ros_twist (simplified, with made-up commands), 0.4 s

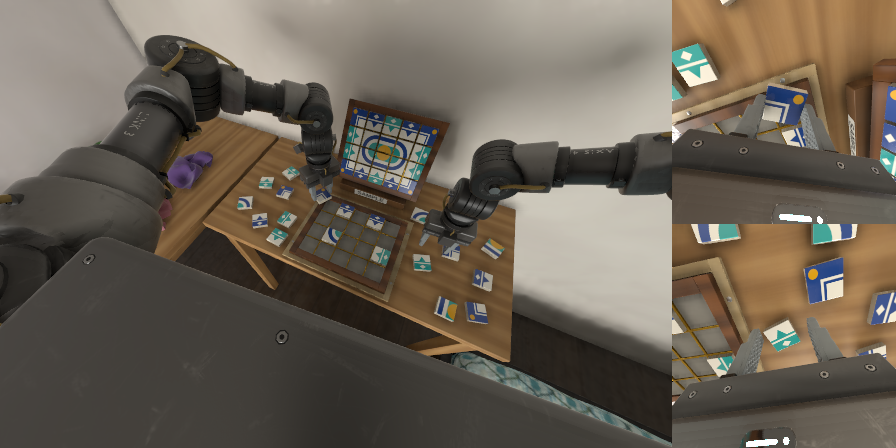R 480 -147 845, 0 0 -100, -5 -100 0, 58. L 553 224 847, 0 0 -100, 79 -62 0, 47. Base. Camera 116 23 1413, 51 17 -84, 33 -95 0

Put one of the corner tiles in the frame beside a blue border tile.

right_twist: {linear: {x: 0.059, y: -0.131, z: -0.043}, angular: {x: -0.01, y: 0.00, z: 0.04}}
right_gripper: {position: 0.058}
left_twist: {linear: {x: -0.013, y: -0.066, z: -0.025}, angular: {x: 0.00, y: 0.00, z: 1.08}}
left_gripper: {position: 0.041}
cmd_vel: {linear: {x: 0.000, y: 0.000}, angular: {z: 0.000}}
